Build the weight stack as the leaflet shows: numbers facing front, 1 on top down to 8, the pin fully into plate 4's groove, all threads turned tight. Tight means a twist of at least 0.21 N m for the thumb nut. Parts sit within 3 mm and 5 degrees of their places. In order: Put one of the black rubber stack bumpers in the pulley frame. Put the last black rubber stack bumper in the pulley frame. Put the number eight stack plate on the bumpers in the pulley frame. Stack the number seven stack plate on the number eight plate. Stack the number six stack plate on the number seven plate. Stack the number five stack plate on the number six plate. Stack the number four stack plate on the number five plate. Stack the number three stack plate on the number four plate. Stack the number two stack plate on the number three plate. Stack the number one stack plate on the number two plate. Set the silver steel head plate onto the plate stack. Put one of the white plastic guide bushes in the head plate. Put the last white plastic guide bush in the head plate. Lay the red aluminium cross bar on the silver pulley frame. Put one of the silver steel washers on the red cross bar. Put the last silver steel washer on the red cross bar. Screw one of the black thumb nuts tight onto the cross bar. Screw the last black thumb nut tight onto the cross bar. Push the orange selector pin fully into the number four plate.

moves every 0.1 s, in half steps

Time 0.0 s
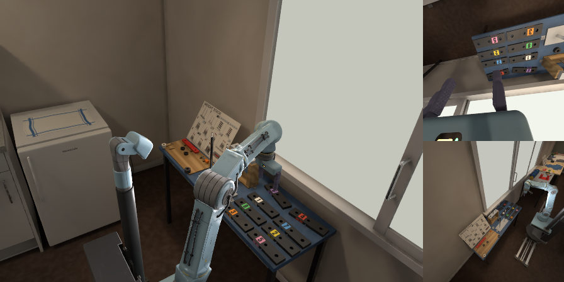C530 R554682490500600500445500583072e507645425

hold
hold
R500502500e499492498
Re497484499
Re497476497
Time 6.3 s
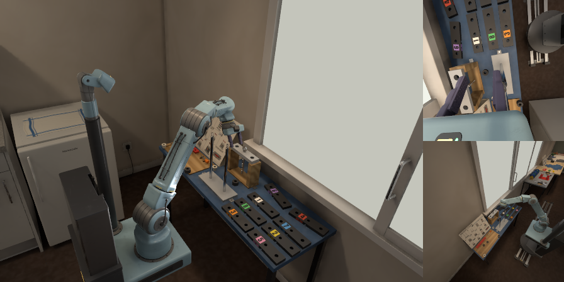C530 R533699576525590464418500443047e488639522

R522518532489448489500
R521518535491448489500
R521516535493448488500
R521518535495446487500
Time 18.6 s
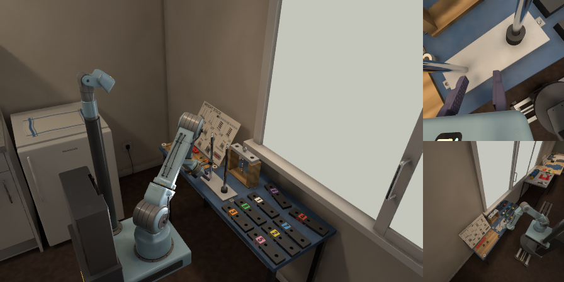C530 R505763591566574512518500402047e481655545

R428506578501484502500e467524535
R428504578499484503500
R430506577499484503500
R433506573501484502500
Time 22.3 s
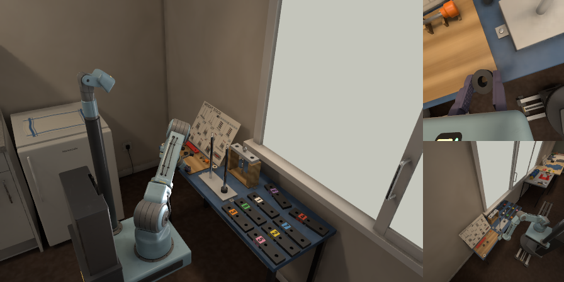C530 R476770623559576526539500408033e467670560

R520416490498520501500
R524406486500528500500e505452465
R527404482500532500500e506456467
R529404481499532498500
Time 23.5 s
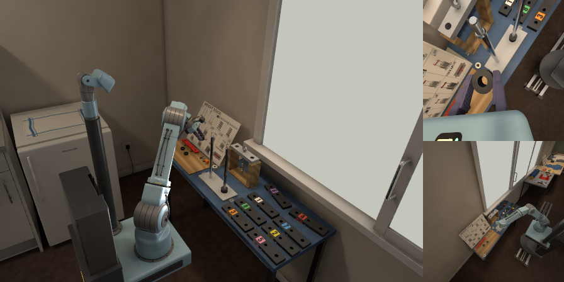C530 R493711612562577485476500403033e464647543

R524416486500530500500
R521434487497522499500
R513452490497516499500
R507476497
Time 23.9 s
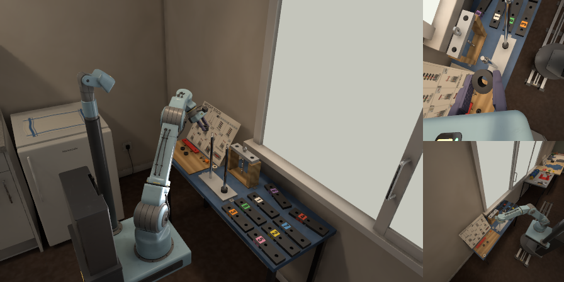C530 R498694609558577472456500410033e463647543

R503494501500502500500
hold
hold
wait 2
R512502493
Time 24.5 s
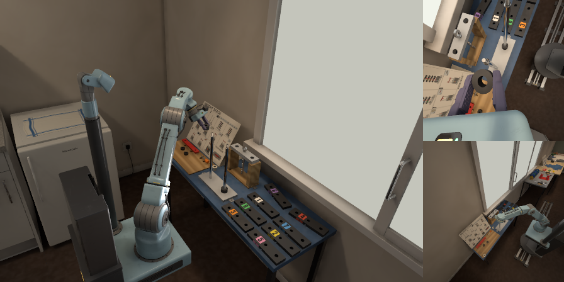C530 R498693609558577471455500410033e463647543

R531504485
R544508480
R541512483
R526520489
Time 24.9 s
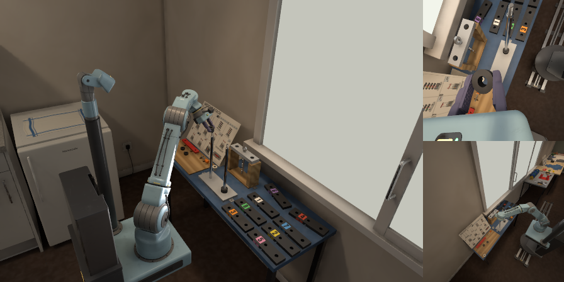C530 R505694606558576471455500410033e467645540

R511528495
R504532498
R500532500
R500534500
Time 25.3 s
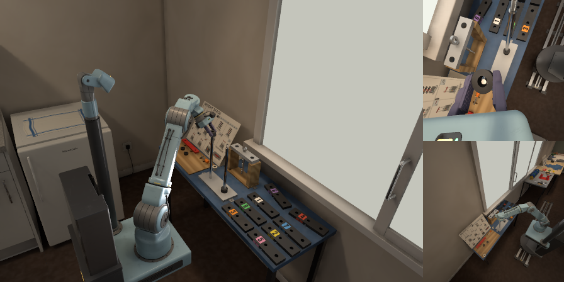C530 R507700605558576471456500410033e469646541

R500540500
R500562500
R500580500
R503596501500500500490
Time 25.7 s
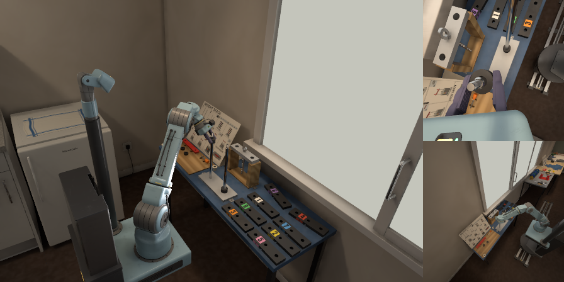C530 R507714605558576471455500410036e471649543

R500602500
R500608500
R500606500
R500604500
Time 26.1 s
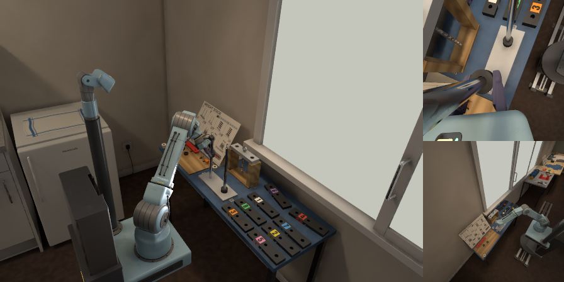C530 R507736605558576471456500410036e474657549

R500604500
R500604500
R500602500
R500592500
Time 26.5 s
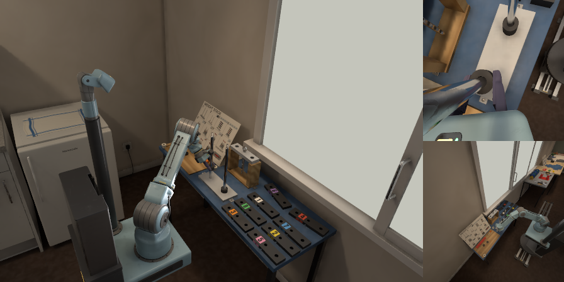C530 R507759605558576471455500411036e477669556

R500574500
R500552500
R500534500
R500520500
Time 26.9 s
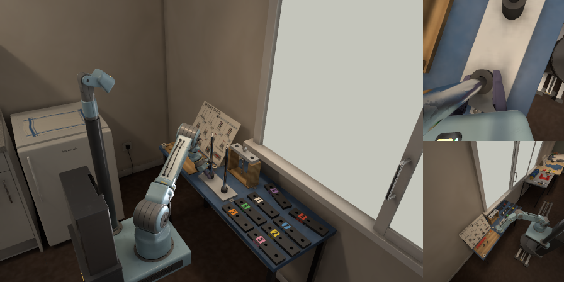C530 R507771605558576471455500410036e478677560

hold
R500502500
hold
hold
R498500496500500500510
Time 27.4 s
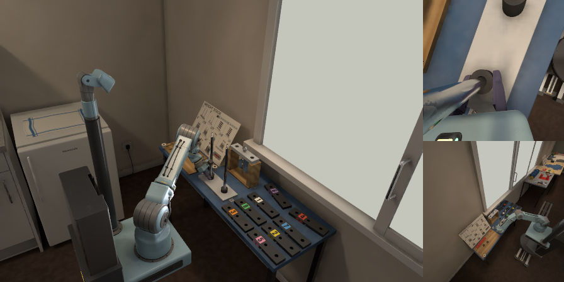C530 R507772605558576471455500410037e478678561

R497498493
hold
R499498498
hold
hold
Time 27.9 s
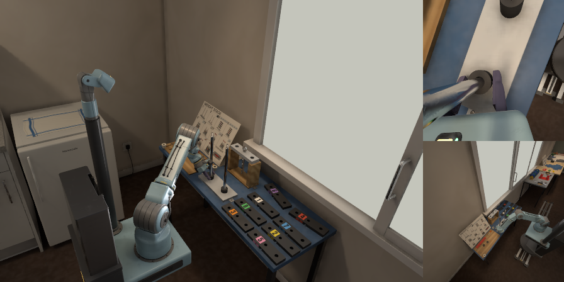C530 R507772604558576471455500410047e478677560

hold
hold
R485482506
R468464511500500500517
R445456503502504504500
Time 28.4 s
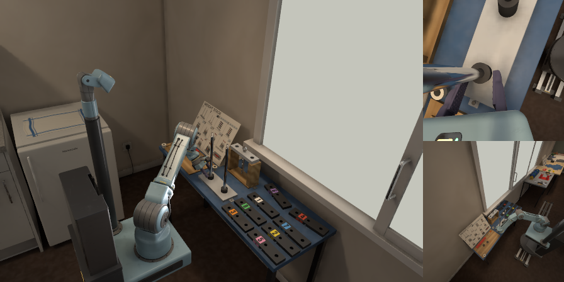C530 R502767605557577471455500411051e476674560

R429462486505506507500
R417478461507510512500
R414494440509512516500e503454471
R445504419510516518500
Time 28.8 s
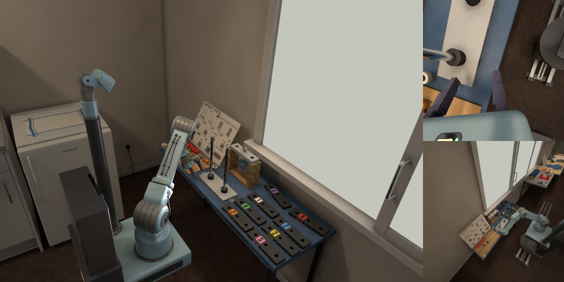C530 R485763596548583472449500414064e473665555

R480506404510518520500
R521506405512518519500
R550508408511516517500
R565508412511514515500
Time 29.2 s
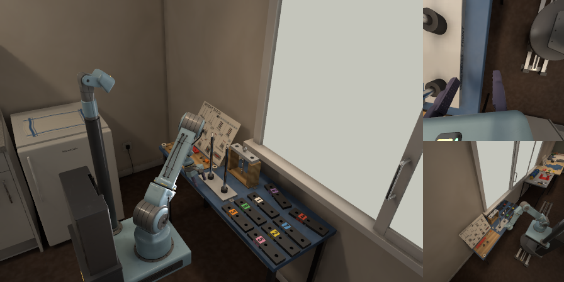C530 R490765576534591474439500421064e483655543

R570506412511514515500
R569504417512514514500
R575506421512514514500e565480423
R578506428512514514500
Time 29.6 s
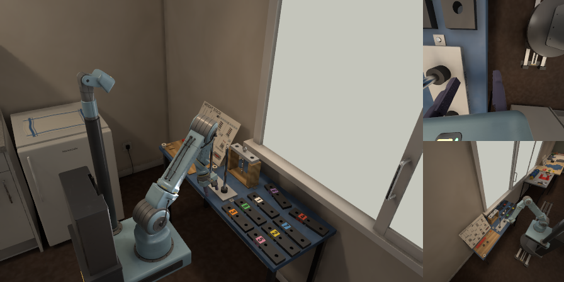C530 R506766558521596480431500428064e497649527

R584504432512514514500
R588504441514514512500
R593504448514514512500
R597504457514514512500
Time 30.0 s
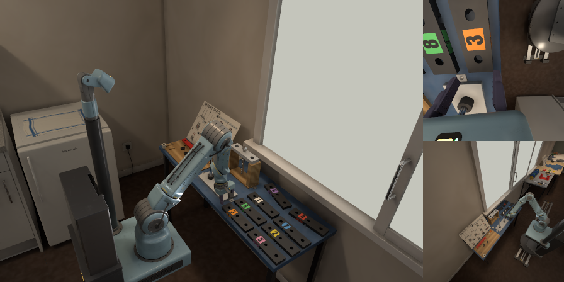C530 R523767547512598487425500434064e510648511

R602502464514514512500
R600502474514514512500
R596502481513512510500
R579500487511510506500
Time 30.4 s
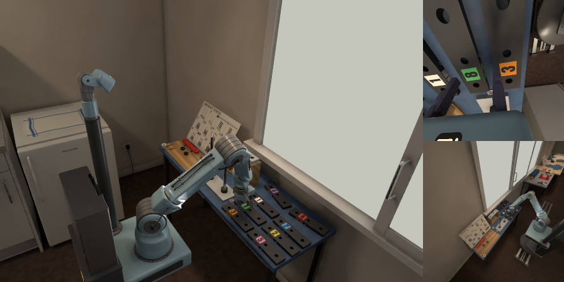C530 R547767541502600497418500443064e522654495

R555500492509508505500
R528500495
hold
hold
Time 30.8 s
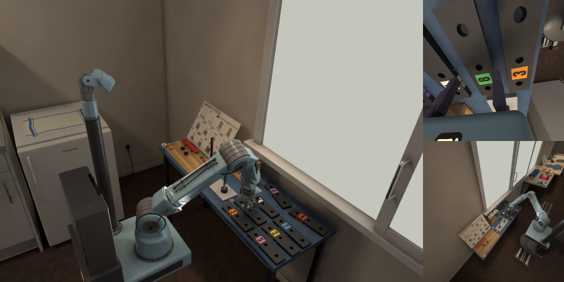C530 R552767540500600500416500445064e526657490

hold
hold
hold
R498514501
R498530501
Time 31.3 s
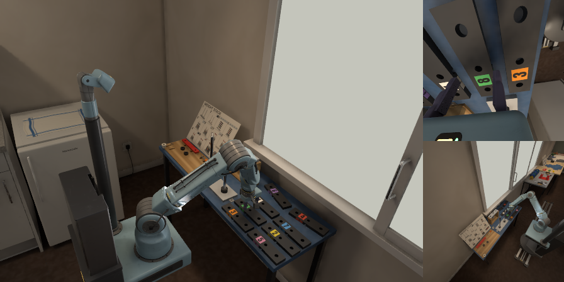C530 R552769540500600500417500445064e527657491

R498536501
R498534501e516522506
R499534498
R502528499500500500492
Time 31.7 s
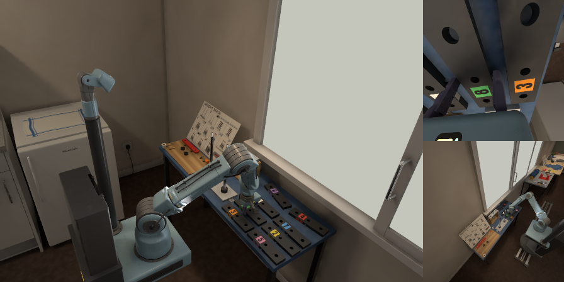C530 R552777540500600500416500445064e530662493

R503516503
R506506504
R503500503
hold
hold
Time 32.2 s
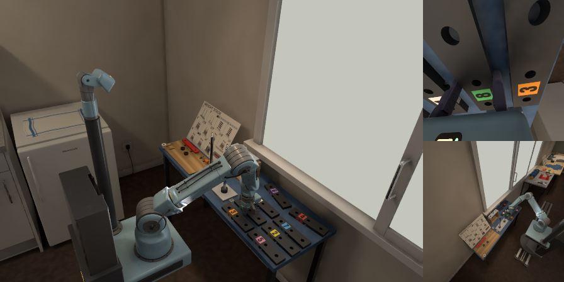C530 R553778541500600500417500445056e531664494

R500500500500500500460
R500500500500500500460
R500500500500500500460
hold
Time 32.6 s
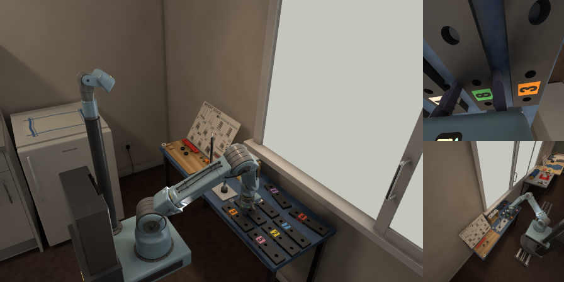C530 R553778541500600500417500445055e531664494

hold
hold
hold
hold
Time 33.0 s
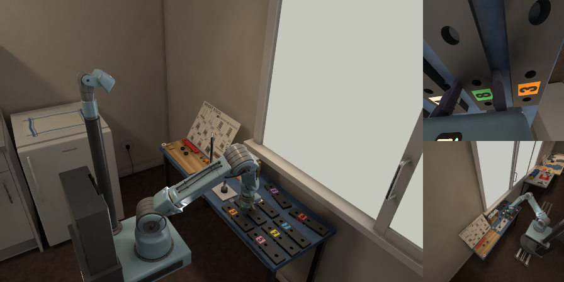C530 R553778541500600500417500445055e531664494

R501478502
R499452507
R500424526
R497404545
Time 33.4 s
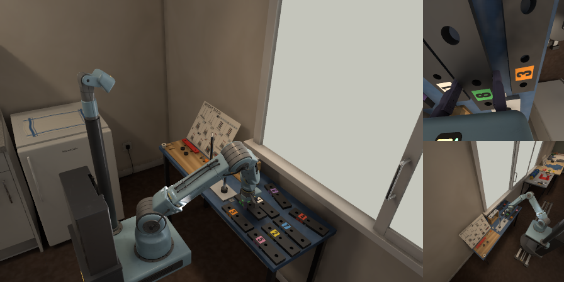C530 R552768544499600499416499445055e528660493

R495400561
R493404566
R491410567
R491410567
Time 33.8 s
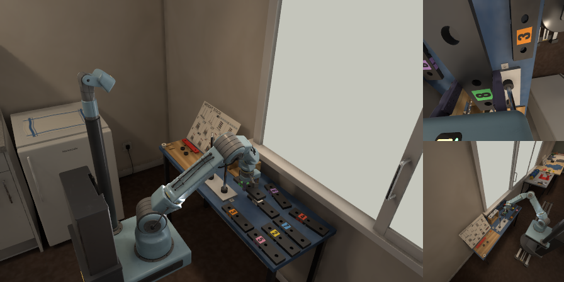C530 R550749558499600499417499445055e521653497

R486408564
R482408562
R476408558
R474408556e470482521
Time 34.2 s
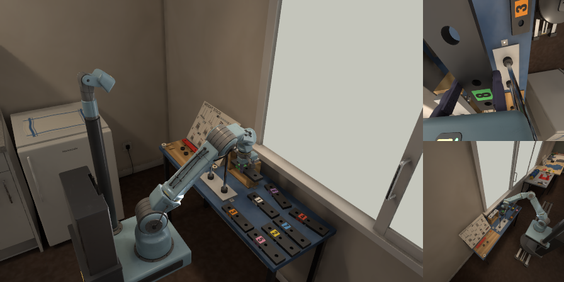C530 R546730571499600499417499445055e514648503

R467406555
R462408550
R459410547
R458408546
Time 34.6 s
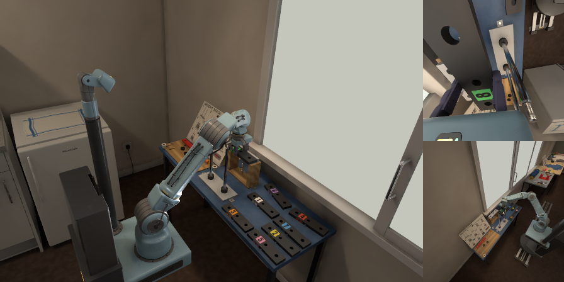C530 R538711581499600499417499445055e507644508

R457410542
R458416539
R467436531
R479454522501500497500
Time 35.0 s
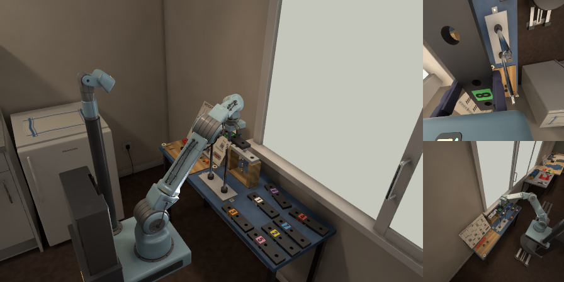C530 R529697589499600499417499445055e500642513

R489474509
R496486502
R500492500
hold
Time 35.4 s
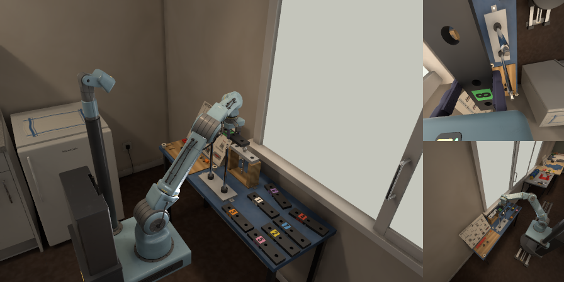C530 R528695590499600499417499445055e499642514

R496492500
R477494501503500497500
R454494504
R431494507
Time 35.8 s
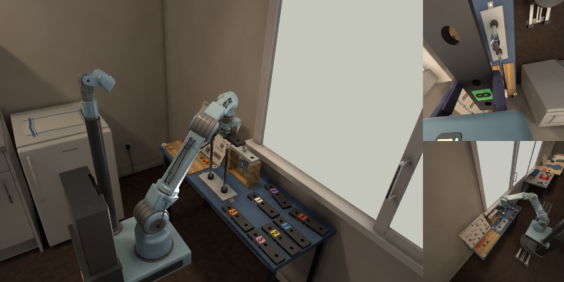C530 R522695590500600500417500445055e497640513

R427498507
R441510505
R464522502e499498498
R487532501e511506500
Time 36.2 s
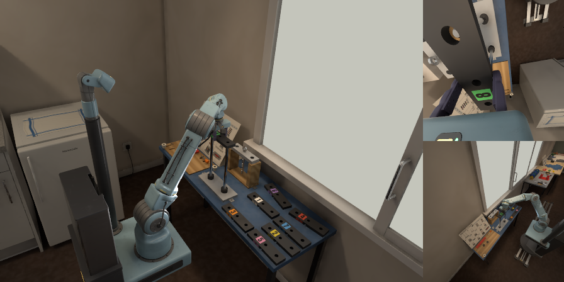C530 R511700592500600500417500445055e493637513

R497540499e510506502
R499552498
R499564498
R500580500
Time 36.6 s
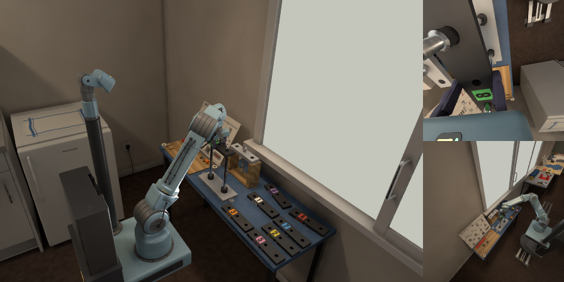C530 R511714592500600500417500445055e496640514

R500592500
R499598498
R499596498
R499598498
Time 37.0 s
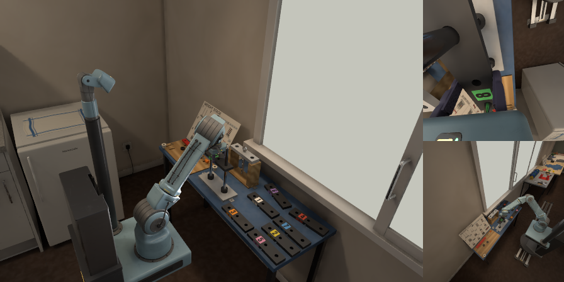C530 R511737592500600500417500445055e502647519

R499600498
R499596498
R499594498e526550532
R497576499e522544528
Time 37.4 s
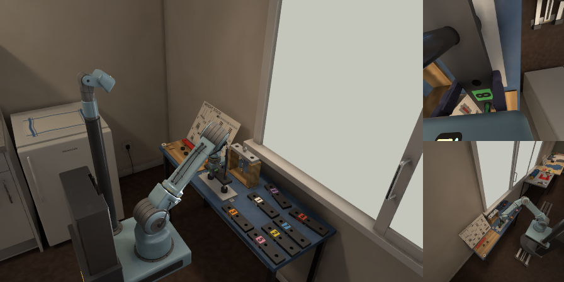C530 R511759592500600500417500445055e508657526

R499558498e514534522
R497540499e504522520
R497526497e502516514
R497512497e499508509
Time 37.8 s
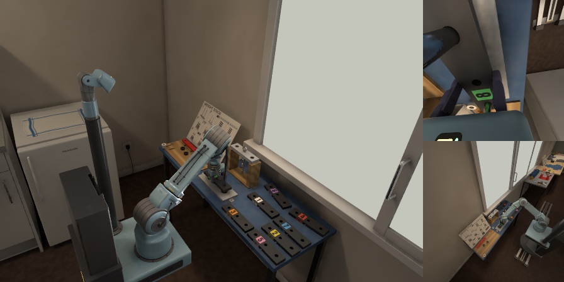C530 R511768592500600500416501445055e511663530

R497502497e498502505
Re497500503
hold
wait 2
R491506495500500500510
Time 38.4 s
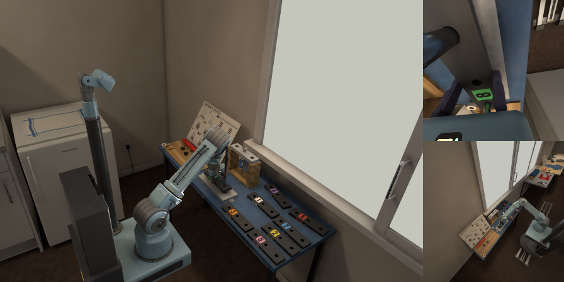C530 R511768592500600500416501445055e510663530

R491504493500500500509
R488504492
R498500496
hold
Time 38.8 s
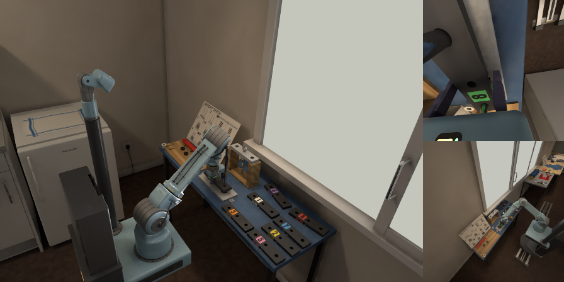C530 R509769591500600500416501445064e510663530

hold
hold
hold
R498476494497498499500
R498452484495496498500
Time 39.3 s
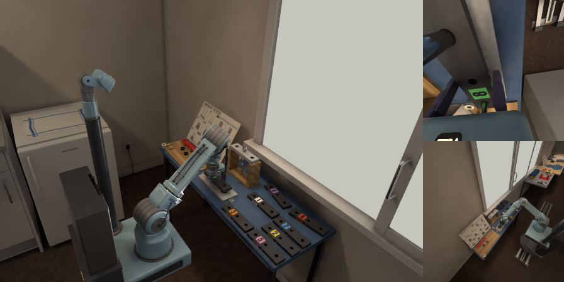C530 R509765590501600499417500444064e510662529

R493436457488490492500
R489430431479484485500
R486426419474480480500
R489426416474480480500
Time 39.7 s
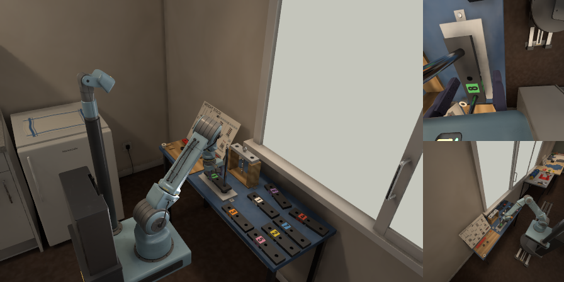C530 R507751575513598485424500435064e500648523

R494424414476484480500
R503424414479490481500
R522428417481506486500
R541432422487522490500
